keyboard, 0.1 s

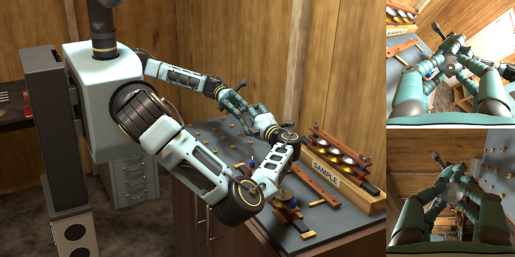R 159 622 1225, -40 0 91, 0 100 0, 20, tips 19 -15 131, 19 21 131, -19 20 131, -19 -15 131. L 149 625 1248, 41 0 -91, -56 -79 -25, 20, tips 19 18 130, 19 -18 130, -19 -18 130, -19 18 130. Base. Camera 831, -1 48 88, 100 2 0

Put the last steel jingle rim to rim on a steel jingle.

R> z9 thumb 0 -9 1 index 0 10 2 middle 0 10 2 ring 0 -12 2 L> x15
